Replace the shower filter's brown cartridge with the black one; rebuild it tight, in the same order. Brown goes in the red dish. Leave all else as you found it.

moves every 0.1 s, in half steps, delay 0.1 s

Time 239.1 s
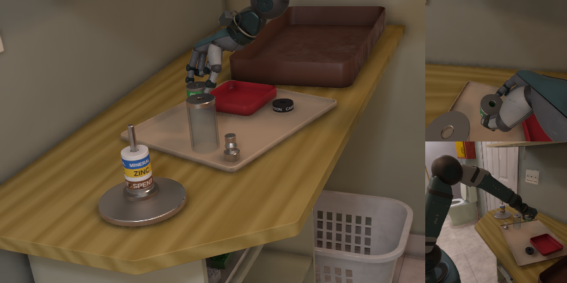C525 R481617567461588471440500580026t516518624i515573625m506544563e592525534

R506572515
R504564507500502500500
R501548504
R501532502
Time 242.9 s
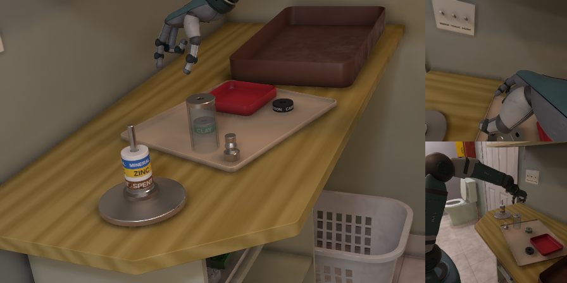C525 R470593539468588465426500567039t515510624i515584626m506544574e595523527

R462500398498482501500
R463500400500482500500
R464504404500484500500
R465506408498484501500
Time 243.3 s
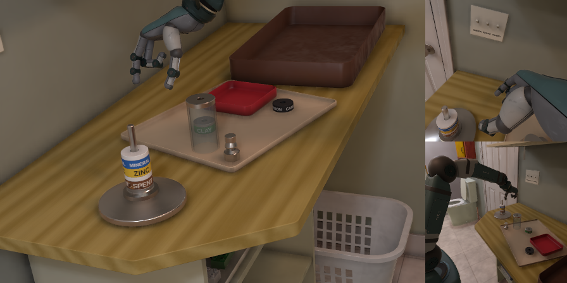C525 R462593518474588461417500556039t515510624i515584626m506544574e589525523

R468508411499486502500
R472512419499486502500
R478518440500490500500
R485520463500494500500
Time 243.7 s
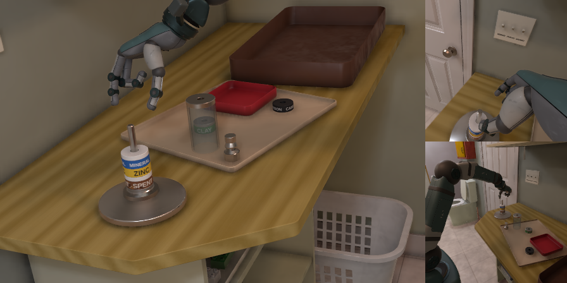C525 R456595500477588458412500547039t515510624i515584626m506544574e581529518

R494512481
hold
hold
hold
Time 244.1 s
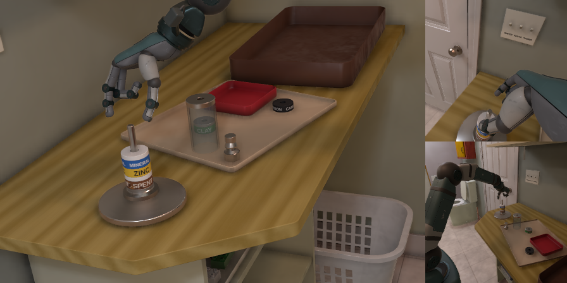C525 R455598496478588458411500546039t515510624i515584626m506544574e579531516

R500514500
R500530500
R500548500
R500560500
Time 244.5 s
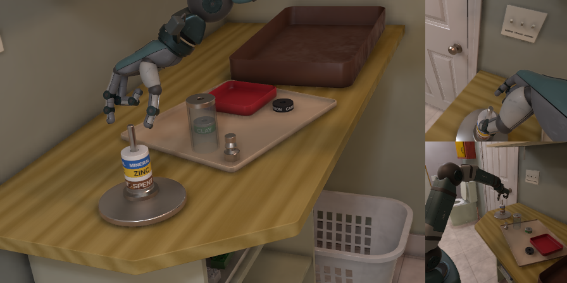C525 R455602496478588457411500546039t515510624i515584626m506544574e578532516

R500562500
R500556500
R500542500
R501528502
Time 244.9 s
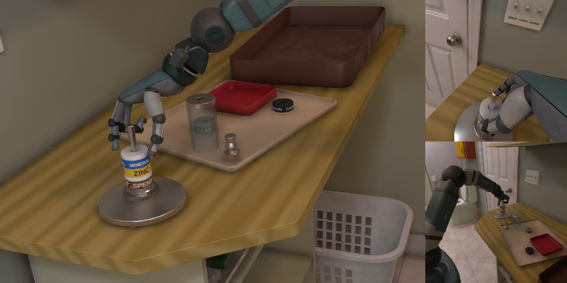C525 R455615496478588457411500546039t515510624i515584626m506544574e574534516

R501514502
hold
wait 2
Rt500504500i500495500
hold
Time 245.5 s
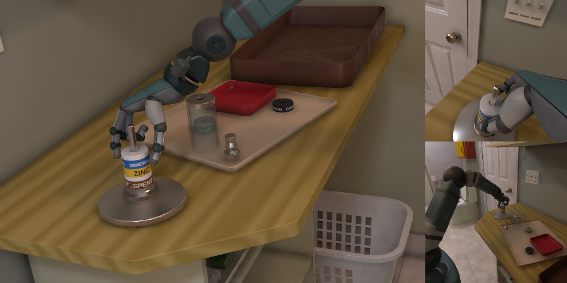C525 R455617496478588457411500546039t515510624i515584626m506544574e573535516

Rt500504500i500495500
Rt500504500i500495500
Ri500495500
Rt500504500i500495500
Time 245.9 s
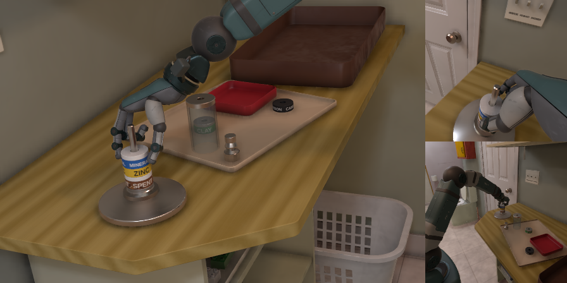C525 R455617497478588457411500546032t515514624i515578626m506544574e573535516

Rt500504500i500495500
Rt500499500i500499500
Rt500505499i500494499m500500499
Rt501512498i501488497m500500497
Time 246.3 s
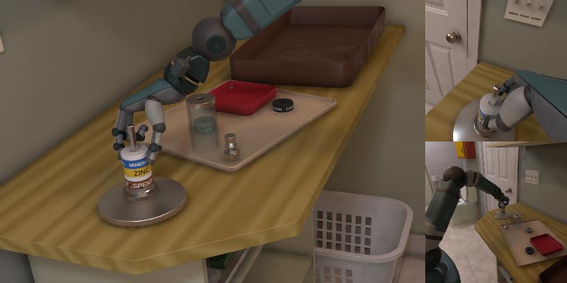C525 R455617497478588457411500546028t515516625i515575626m506544574e573535516

Rt501517497i501484496
Rm500500497
R500490500t501517497i502485497m500500497
R500472500m500500497
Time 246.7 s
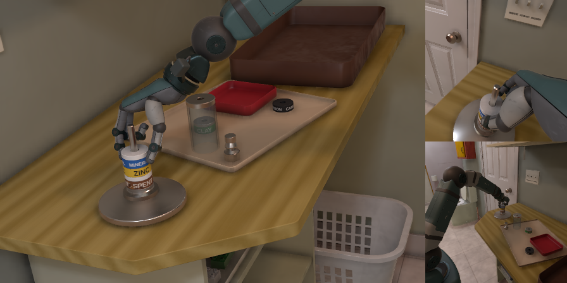C525 R455617497478588457411500546026t515517624i515572625m506544571e573535516

R500454500m500500497
R500442500m500500497
R500438500
R500438500m500500497
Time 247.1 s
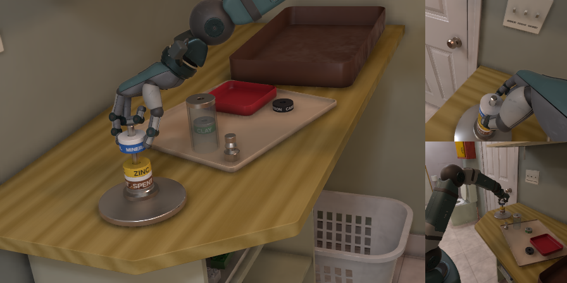C525 R455609496478588457411500546026t515518624i516573625m506544567e576533516

R506444505
R512456511500502500500
R527468528500504500500m500501498
R546480551500508500500
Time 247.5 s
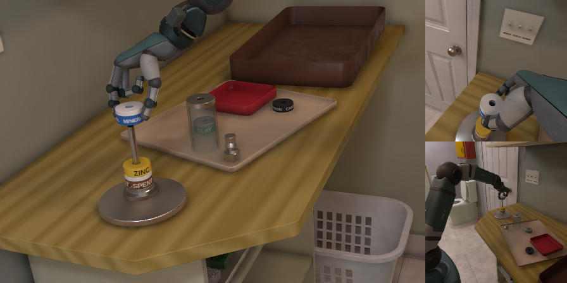C525 R456597498478588458411500546026t515518624i516573625m506544565e580530517

R562488570500512500500
R571496579499514498500
R573500581499514498500
R574502583500516500500
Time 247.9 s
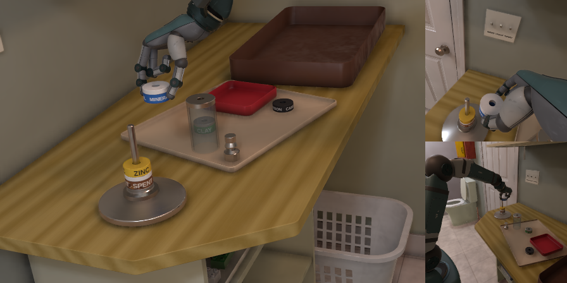C525 R468594511474588459415500553026t515518624i516573625m506545563e592523521

R574506585500516500500
R572512583501516498500
R569522580501516498500
R565532575500518500500
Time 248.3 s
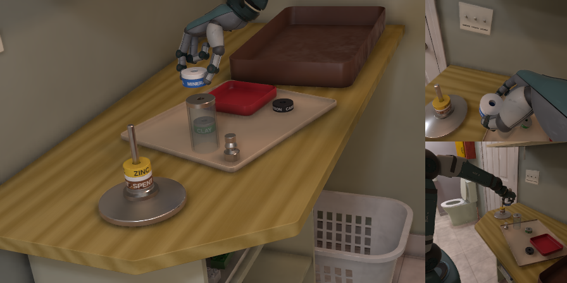C525 R484595529469588463422500563026t515518624i516573625m506545563e606519523

R559542568500516500500
R551554560501514498500
R542564550501512498500
R533570542500510500500
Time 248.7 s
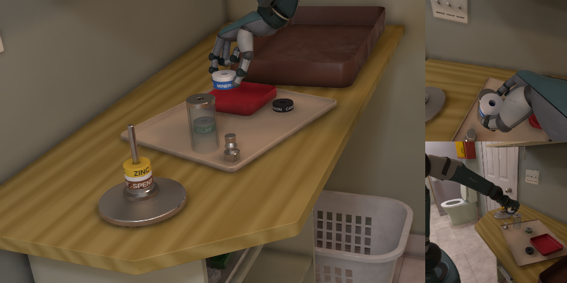C525 R497604543465588466430500572026t515518624i516573625m506545563e613517524

R526574532500508500500
R519576524500506500500
R513576517
R508572512500502500500
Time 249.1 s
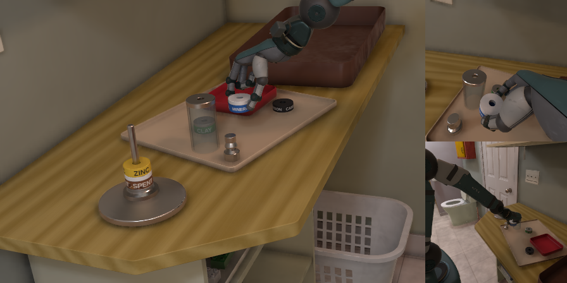C525 R502620550463588469435500576026t515518624i516573625m506545563e607519527

R504560507
R503542503
R502528501
R500522500
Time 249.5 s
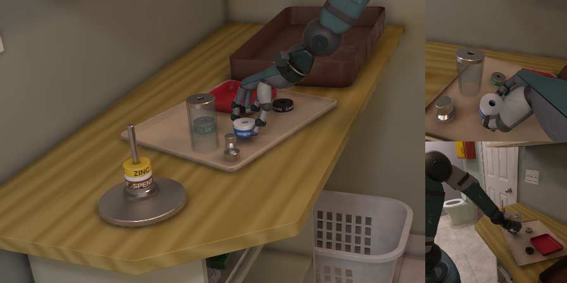C525 R504633551463588469436500577026t515518624i516573625m506545563e598522530

R500516500
R500506500500500500500
hold
hold
